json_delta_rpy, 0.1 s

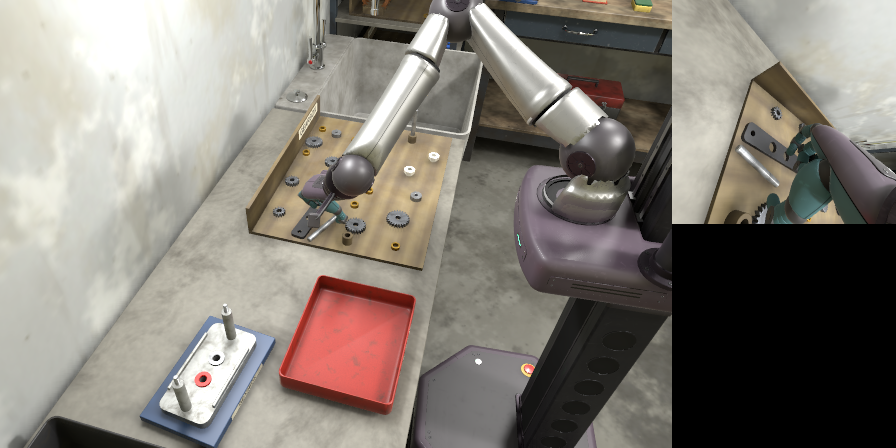R 541 -51 914, -17 -32 -93, 89 -45 0, 36, tips 15 10 117, 16 78 111, 7 43 74, -10 40 66, -22 39 59. Base. Camera 357 810 1697, 13 -72 -68, -98 -20 1

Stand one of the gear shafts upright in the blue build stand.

{"arm": {"position": {"x": -0.7, "y": -0.6, "z": -0.3}, "rotation": {"roll": 1.7, "pitch": -0.8, "yaw": 0.3}, "grip": 0.23, "thumb": {"thumb_x": 0.4, "thumb_y": 4.0, "thumb_z": -0.4}, "index": {"index_x": 0.1, "index_y": -3.7, "index_z": 0.2}}}
